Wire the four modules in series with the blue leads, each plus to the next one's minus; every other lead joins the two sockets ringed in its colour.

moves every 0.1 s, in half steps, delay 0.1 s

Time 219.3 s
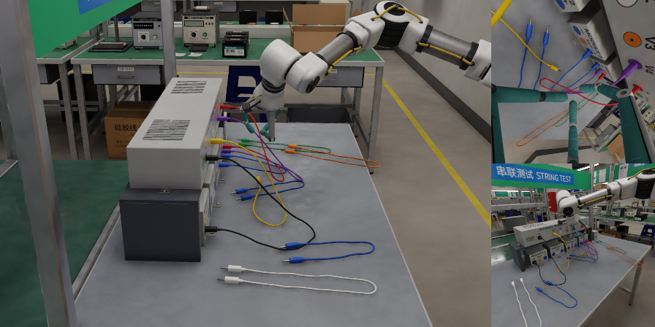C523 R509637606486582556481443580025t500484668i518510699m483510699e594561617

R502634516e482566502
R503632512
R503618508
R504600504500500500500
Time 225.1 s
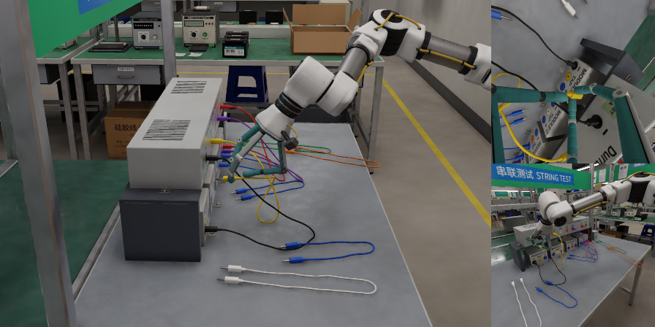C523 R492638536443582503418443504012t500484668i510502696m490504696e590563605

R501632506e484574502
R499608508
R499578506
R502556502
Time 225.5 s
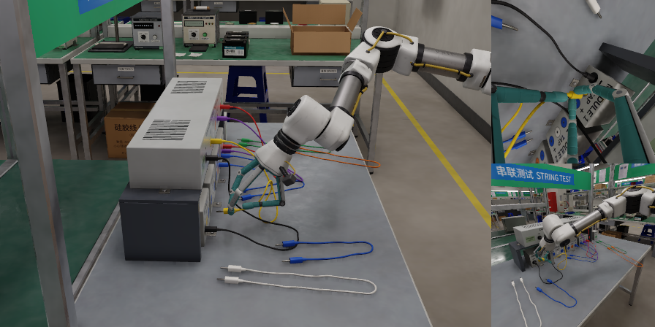C523 R492658537443582503418443504012t500484668i510502696m490504696e588573605

R502534500
hold
hold
hold
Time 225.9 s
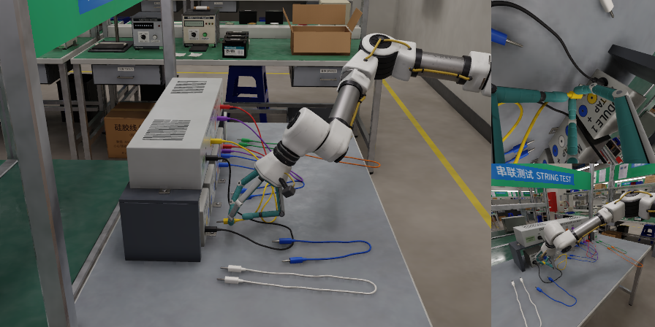C523 R492661537443582503418443504012t500484668i510502696m490504696e587576605

hold
hold
hold
hold
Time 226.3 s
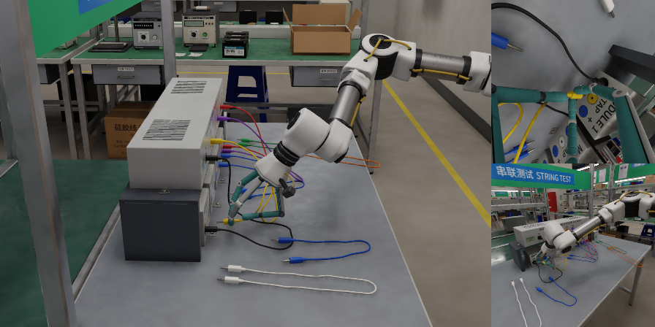C523 R492662537443582503418443504012t500484668i510502696m490504696e587576605

hold
R492498497500502504500
R482498498499506508500
R476500497499510510500
R476500497501512510500
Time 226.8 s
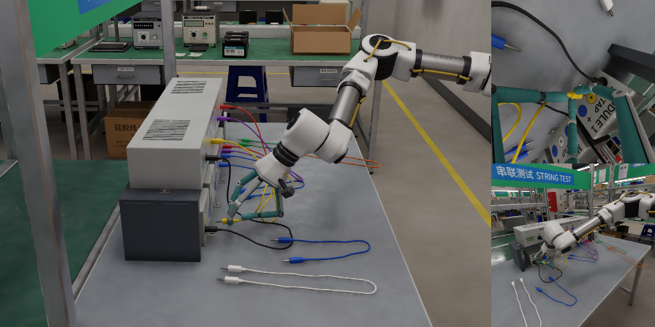C523 R490662537441581504419441505012t500484668i510502696m490504696e587577604

R478498498
R482498498
R482498498500502502500
R484498498
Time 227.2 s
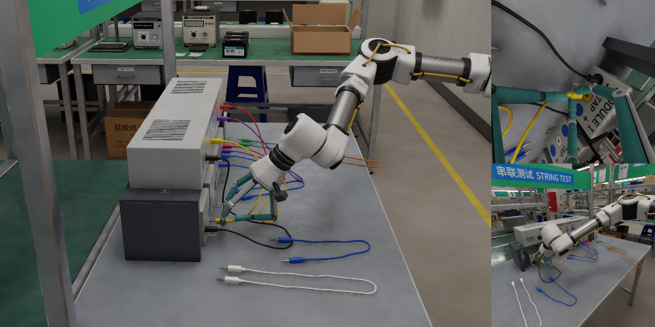C523 R486661537439579507422438509012t500484668i510502696m490504696e586579602

hold
R494498499
hold
hold
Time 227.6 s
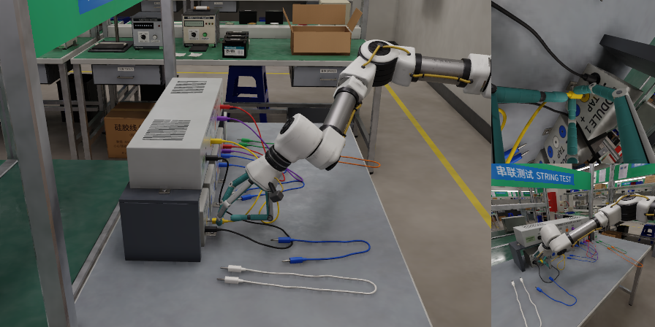C523 R484661537438578507422438509012t500484668i510501695m490503696e586579601

hold
Ri474491488m525489488
hold
R500498498i475493488
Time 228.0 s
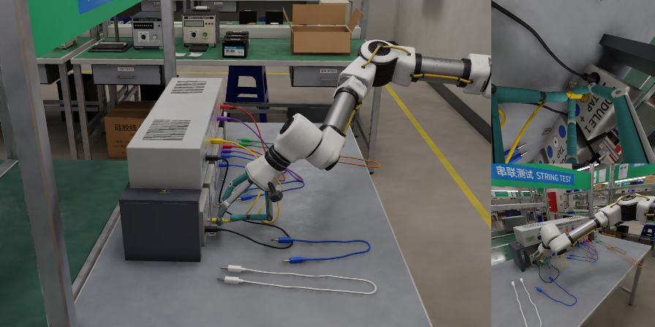C523 R484661537438578507422438509011t500484668i508496694m489499695e586579601

Ri477498490m526494489
Ri478501491m526496489
Ri478501492
Rm526495489
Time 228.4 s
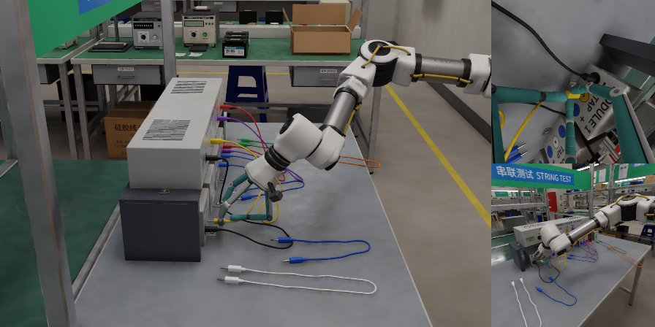C523 R484661537438578507422438509011t500484668i508495693m489499695e586579601

hold
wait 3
R496496498e499498492
R490496497
R480494498
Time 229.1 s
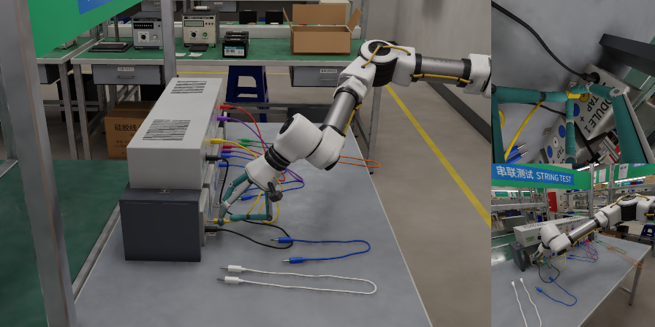C523 R484661537438578507422438509011t500484668i508496693m489498695e586579600

R474494497
R468492498
R466492498
R474494499
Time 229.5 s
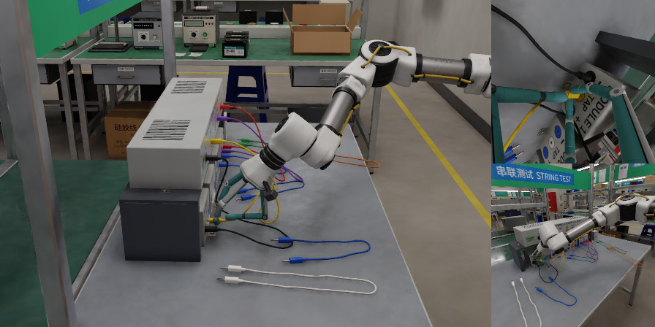C523 R480661537439579507422438509012t500484668i508494693m489496694e585579597

hold
hold
hold
hold
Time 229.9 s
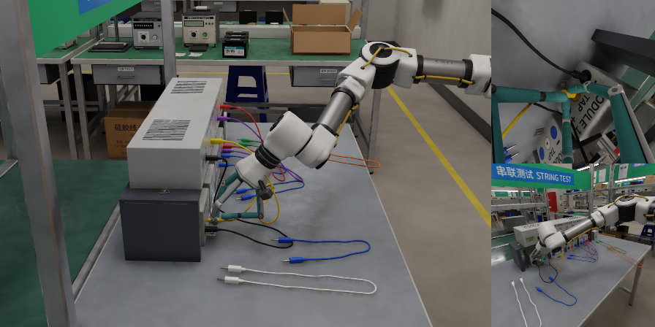C523 R479660537439579507422438509016t500484668i507490691m488491693e585580596

R502500500
R514504500
R516504500
hold
hold
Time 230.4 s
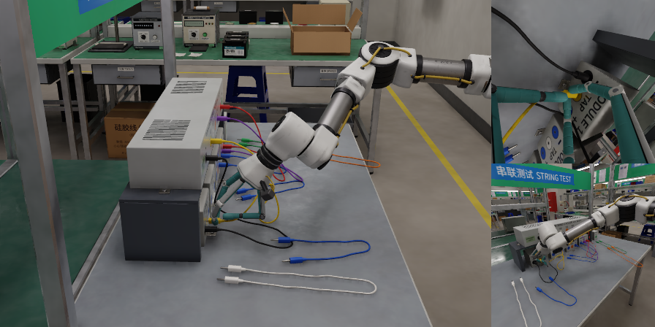C523 R480661537438578507422438509012t500484668i508494693m489495694e585580598

hold
hold
Ri512507502m493505500
Ri516509501m488507498
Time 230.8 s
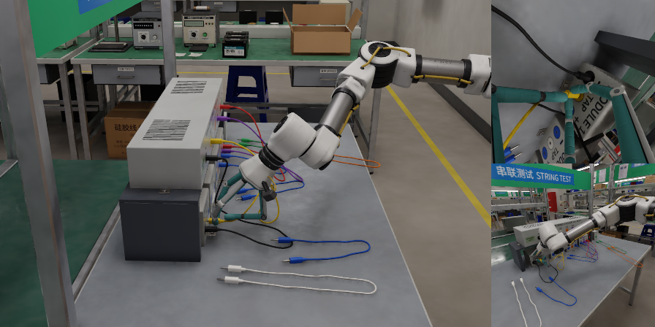C523 R481661537438578507422438509012t500484668i509496693m489497694e585580598

Rm489506496
Ri512508501m488508500
Ri500505503m498506505
Ri495504504m505504505
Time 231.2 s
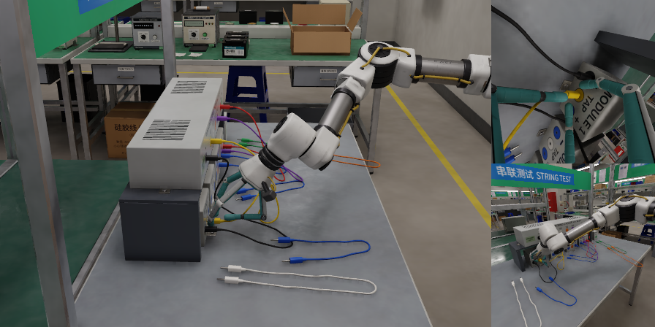C523 R481661537438578507422438509033t500484668i526508696m476506694e585580598

Ri492502503m507502505
Rm504502503
Ri497500501
Ri499500501
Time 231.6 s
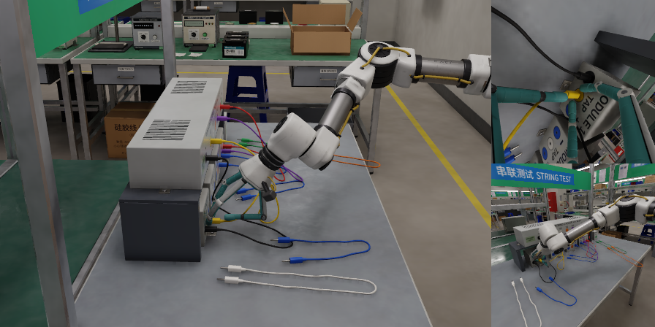C523 R481661537438578507422438509025t500484668i518509699m482509699e585580599

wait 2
R516500498500496496500e502494504
R530502499501492492500e504486515
R538502500501488490500e506488523
R536502500499488492500e505492525
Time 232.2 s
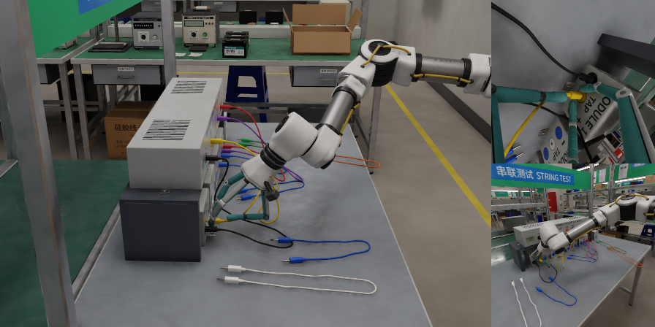C523 R484661537440580505420440506025t500484668i518510700m482509699e586578600

R526502501499492494500
hold
R508498499
hold
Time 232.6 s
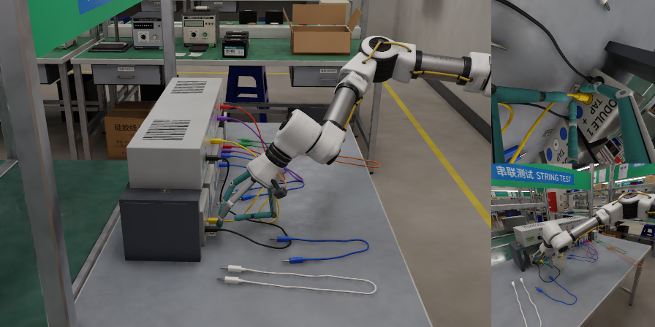C523 R487662537442582502418442504025t500484668i518510700m482509699e587577603

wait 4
R502498500
hold
hold
Ri488494496m512494496
hold
Ri488494496m512494496
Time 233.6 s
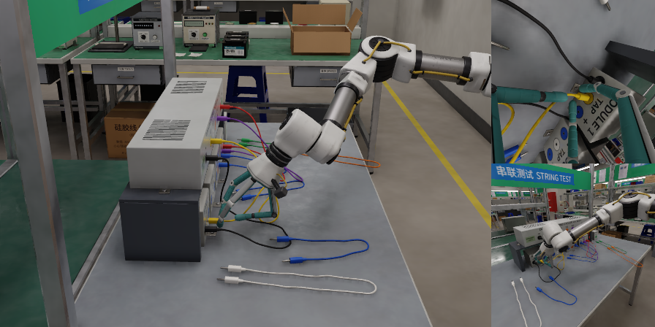C523 R487662537442582502418442504011t500484668i509505697m491505696e587577603

Ri489494495m511494495
Ri489494495m511494495
hold
Ri490496496m510496496
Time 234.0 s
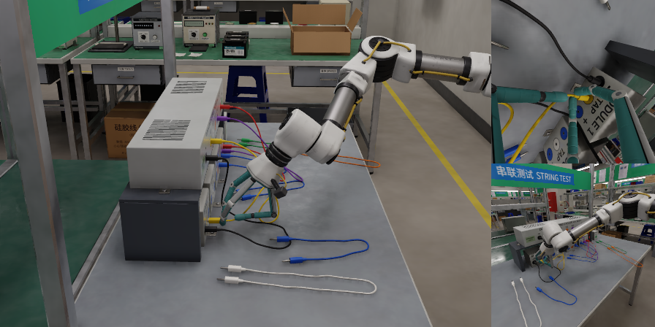C523 R487662537442582502418442504008t500484668i508503696m493503695e587577603

Ri490497496m510497496
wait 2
R496496498
R490494499
R480492500
R472490501
R466490500
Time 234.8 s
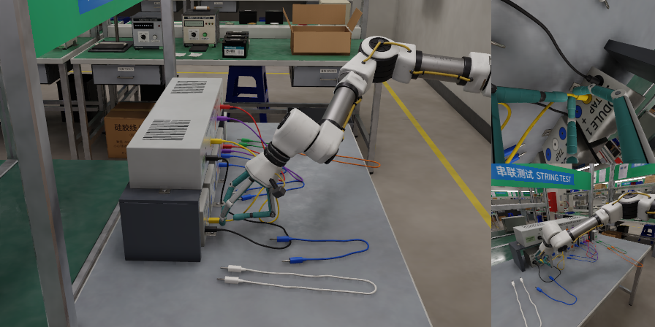C523 R485662537443582502418443504008t500484668i508498694m493497693e586577602

R462488502
R460490502i491506499m509507499
R457488503i495508501m505509501
R464488502i496510501m505510501
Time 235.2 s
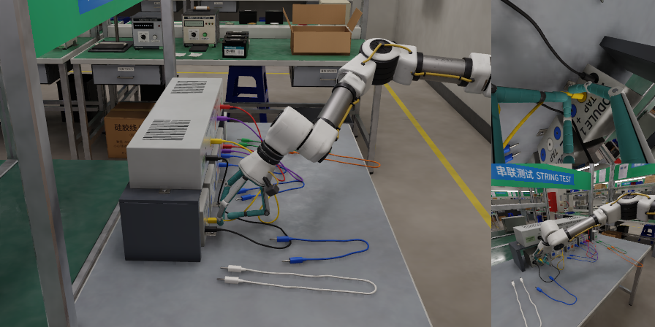C523 R482661537443582502418443504015t500484668i507490692m493489691e586579599

Ri493509501m508510501
hold
Ri493513502
hold
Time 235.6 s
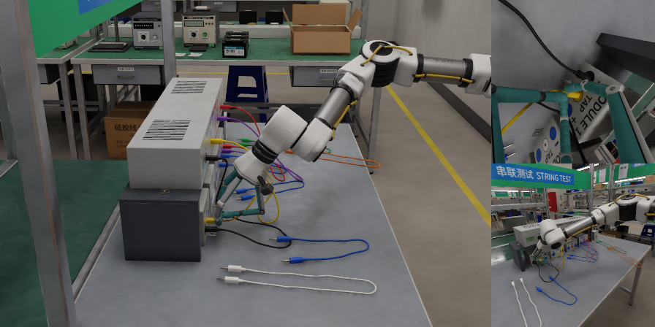C523 R480660537444583502418444504022t500484668i507484690m492484690e585579598

hold
R486494502
R498496502
R512500501e501494510
R524502499
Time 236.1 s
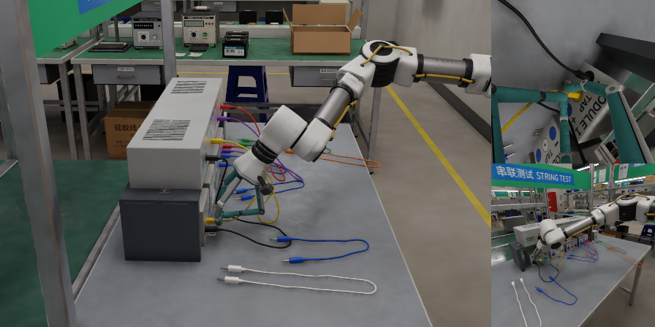C523 R480661537443582502418443504020t500484668i507485691m492485690e586579599

R530504497
R527502497
Ri492503498m509503498
Ri490498496m510498496
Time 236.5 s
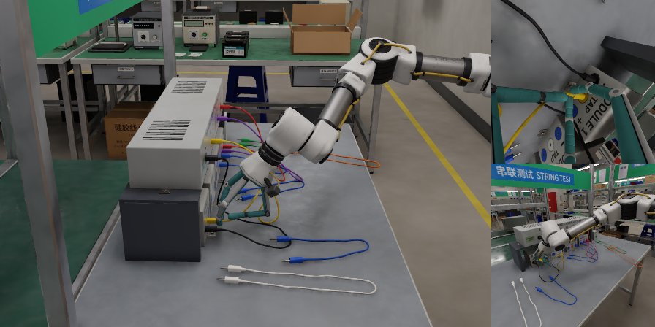C523 R484662537442582503418442504009t500484668i508497695m493498694e586578601

hold
Ri491499497m509498497
Ri491500497m508500497
Ri505503499m495503499
hold
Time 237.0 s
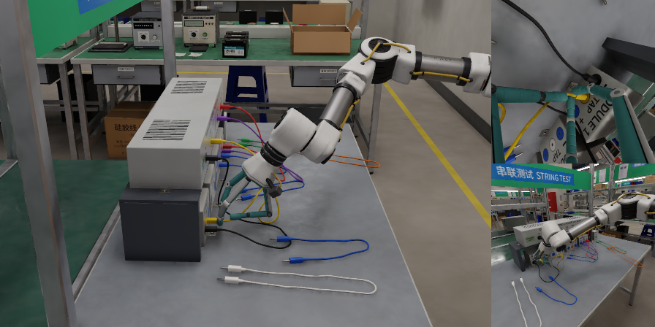C523 R484662537442582502418442504009t500484668i508500695m492500694e586577602

Ri506501498m494501498
Ri508504501m492505501
Ri506507503m494507503
Ri501506503m500506503
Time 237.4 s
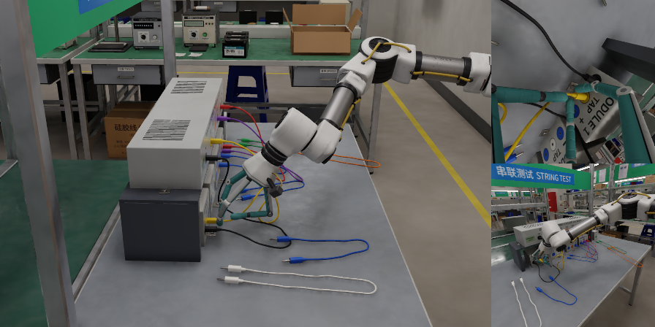C523 R485662537442582502418442504023t500484668i518506696m483506695e586577602

Ri498504502m502503502
Ri499502502m501502502
Ri500502502m499502502
Ri501501502m499502502
Rm499502502
hold
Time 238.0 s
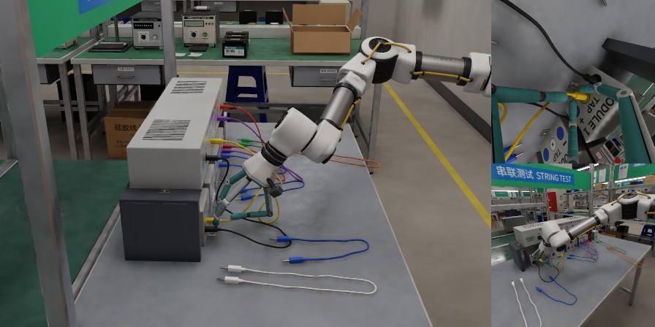C523 R485662537442582502418442504024t500484668i517510699m483510699e586577602

hold
R514478500
R524454499
R536416498e512450521
R545386497e517430524
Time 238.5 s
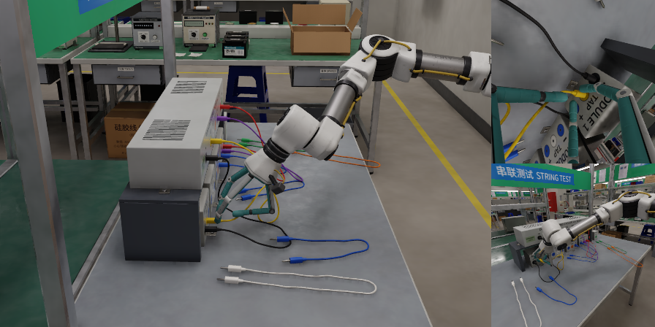C523 R487657537442582502418442504024t500484668i517510699m483510699e587574604

R543364495e522422523
R541354494e524418517
R545354491
R556360484
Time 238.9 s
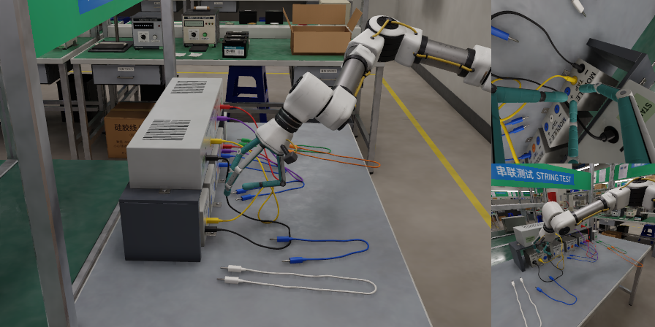C523 R493636537442581502419442504024t500484668i517510699m483510699e591561608

R580380471500504496500
R601406461499510492500e525434495
R620438451499516488500e520440480
R633466446498520484500e515452475
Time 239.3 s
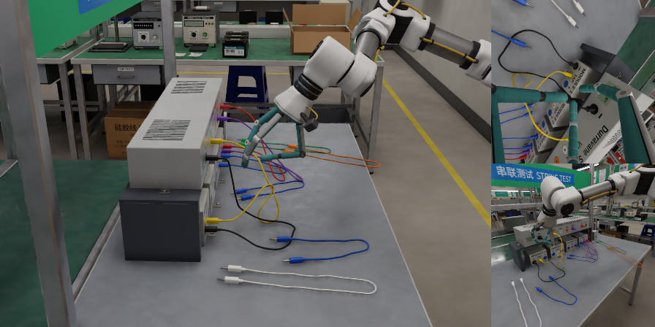C523 R507619532444583504417444507024t500484668i517510699m483510699e595550608

R639494447498522482500e509466473
R638514451496524479500e503478470
R638532457496524479500e501486474
R633548464496526479500e499492476
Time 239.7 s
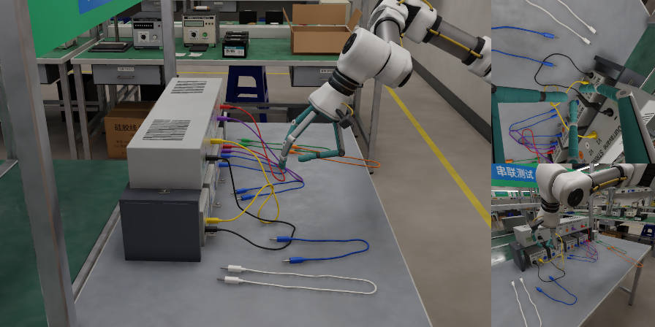C523 R531621524455589509414454520024t500484668i517510699m483510699e596545604

R628564472498524482500
R625576478498524482500
R625582482498522484500
R621584483498518486500
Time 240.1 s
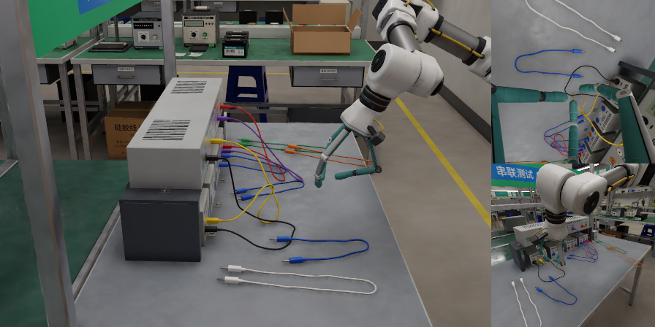C523 R551634521464593513413462532024t500484668i517510699m483510699e595546600

R604574487497512490500e487522487
R584558489e491514487
R555536494
R531518495
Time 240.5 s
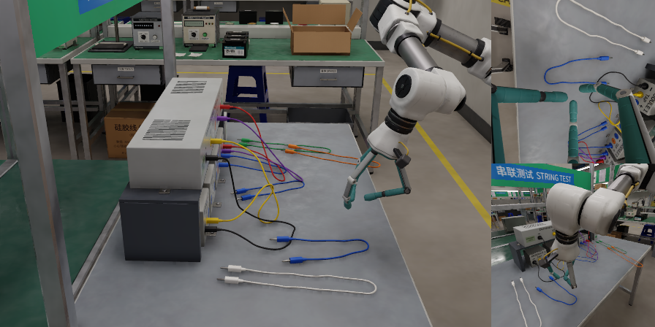C523 R563642520468594513413465535024t500484668i517510699m483510699e594548598

R514506498500500498500
hold
R502500498
hold
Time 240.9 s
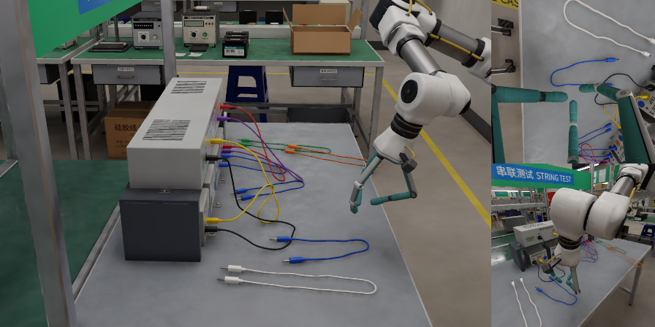C523 R564643520468594513413466535024t500484668i517510699m483510699e594548598

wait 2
R502514498500508500500
R502532496500516500500
R500552496500526500500
R500566496500534500500
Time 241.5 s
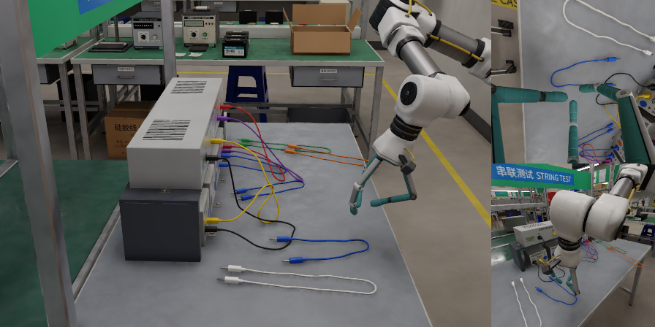C523 R564647520469594515415466541024t500484668i517510699m483510699e593550596

R500576496500540500500
R500580496500542502500
R500582496500534502500e480548462
R502578496e483546472
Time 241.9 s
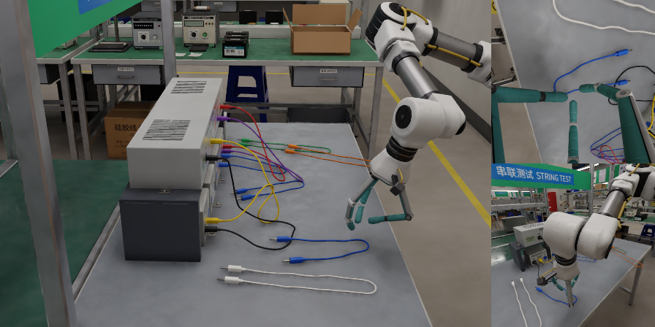C523 R564659520473594521426466558024t500484668i517510699m483510699e589557590

R502564498500510500500e488534481
R502548498e491528491
R502530498
R504516496
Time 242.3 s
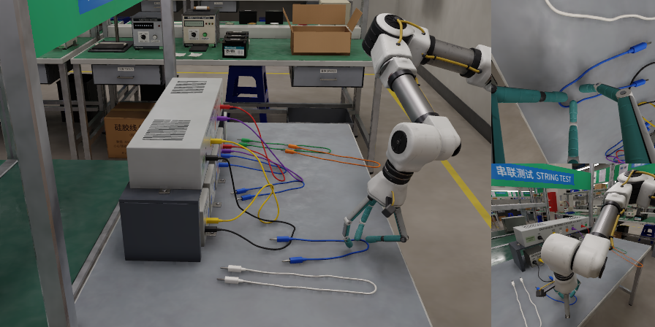C523 R565668520474594522428466561024t500484668i517510699m483510699e588562587

R521506488
R541504478i501500501m500499500
R558504470
R568502465i501498501m498495501
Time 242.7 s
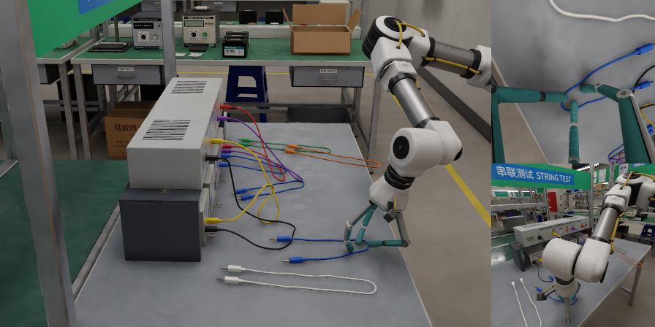C523 R567669518474594522429465561025t500484668i517512700m484512699e588562585

R570502464i500495501m497494501
R573502462i500492500m497492501
R571504456i498490499m497491501
R570506449e502504446
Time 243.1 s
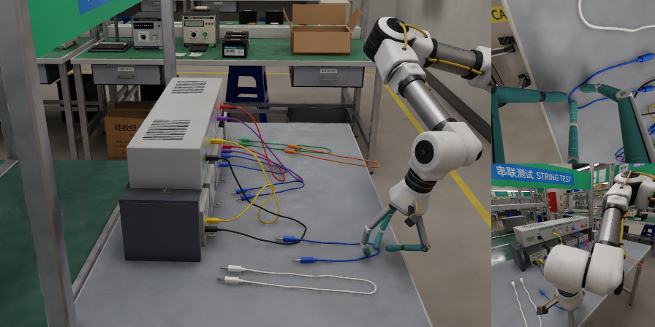C523 R577668513473594522429465561025t500484668i518510701m482509700e588562579

R568506445e505502440
R569506441i501504500m501500499
R567506441i502506499
R562506445i503508499
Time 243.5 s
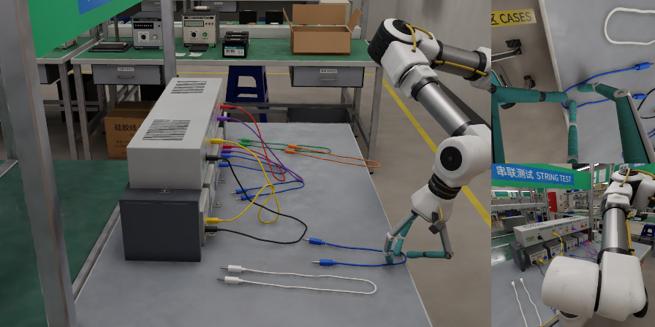C523 R587669505473594523429465561025t500484668i517510700m482511700e589562569

R543500460m500498499
R520488482i501499500
R500462500i499493501
R487432513i498494501m500501500
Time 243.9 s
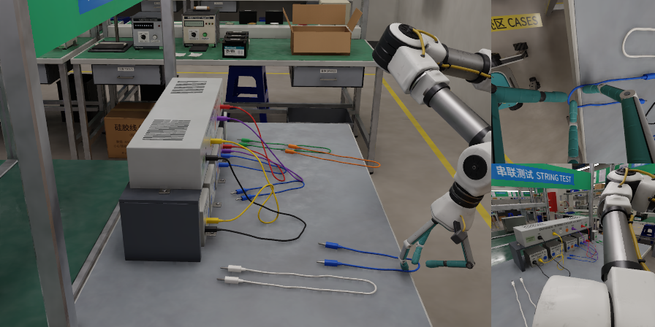C523 R593668500474594523429466561026t500484668i519513699m483510699e589562565

R470408519502494504500i498497500
R451394525505488509500i499500500
R428398532510480515500
R407408540512474519500e516444552
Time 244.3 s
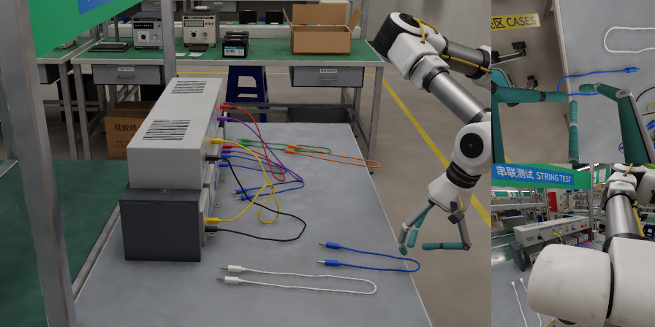C523 R586653503470593522427462557024t500484668i517510699m483511699e591554572

R394430547514470522500e515456550
R390450550515468524500e510468551
R398470547514470522500e507480547
R411482540512474519500e504490539
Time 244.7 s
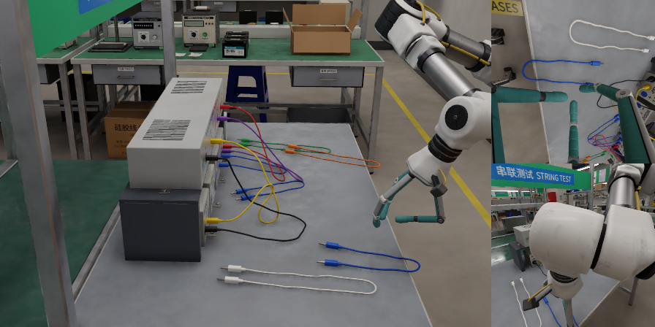C523 R570644510458588523424452543024t500484668i517510700m483511699e593548580

R430490529510480515500
R449494521507486513500
R471498511
hold
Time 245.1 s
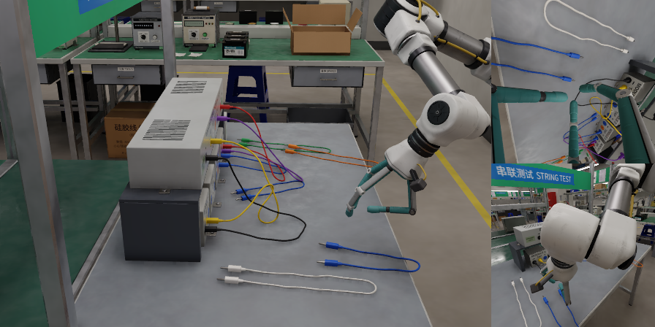C523 R558643515448582522424443532024t500484668i517510700m483511699e593547584

R496498502502498502500
hold
hold
hold
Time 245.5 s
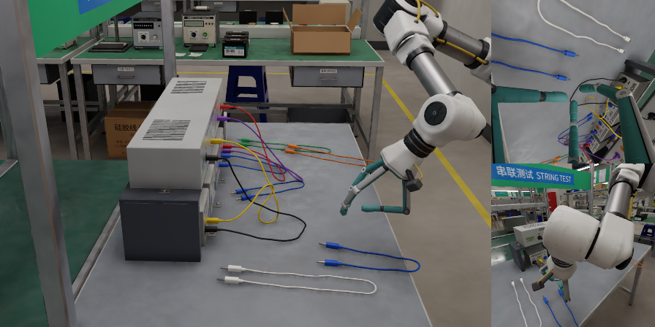C523 R557643515447582522424443531024t500484668i517510700m483511699e593547584

R495518506500498500500
R489544513500496500500
R481582524500492500500
R477608528500488500500e475562523
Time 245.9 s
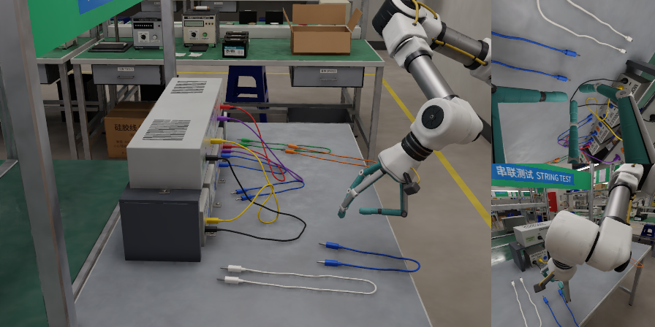C523 R556648517447582521424443530024t500484668i517510700m483511699e592550585

R481614524
R488604517
R495580510
R500558502
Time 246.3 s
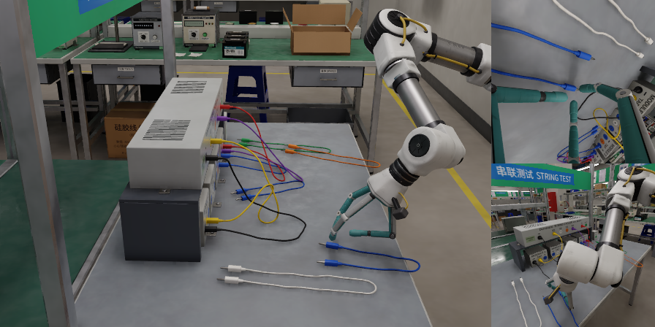C523 R553665521446582519423443527024t500484668i517510700m483511699e588560587

R500534500
hold
hold
R502500498
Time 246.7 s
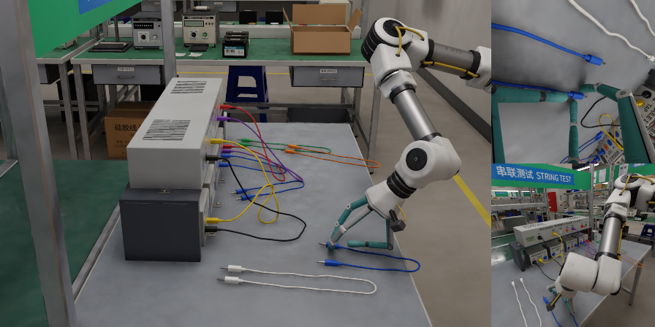C523 R553669521446582519423443527024t500484668i517510700m483511699e587564586

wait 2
Ri488493496m511492496
hold
Ri488493496m511493496
Ri488494495m512494495
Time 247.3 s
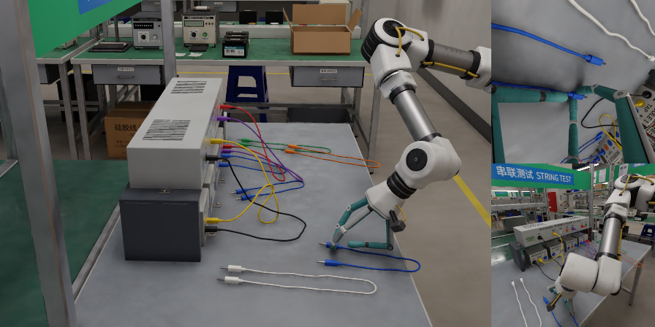C523 R553669521446582519423443527014t500484668i510505697m489505697e587564586

hold
Rm511496496
R502500498500498500500i489497496m511498496
hold
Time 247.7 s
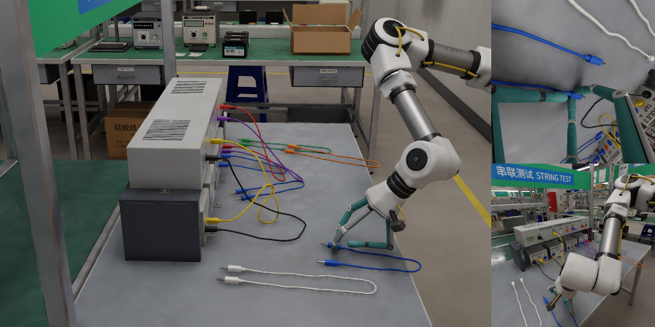C523 R553669521446582519423443527012t500484668i510503697m490503696e587564586

hold
R502498498500500500500
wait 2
R501488508
R502474520e508480523
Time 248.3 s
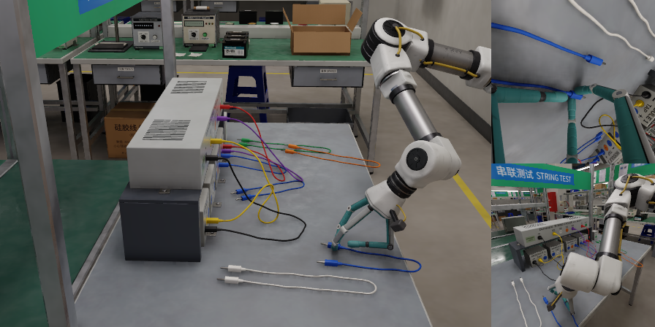C523 R553669521446582518422443526012t500484668i510503697m490503696e587563587

R500454540i489498496e515464550
R497440562500498500500e522454571
R490436587500494500500e531452602
R484440609500490500500e540458631
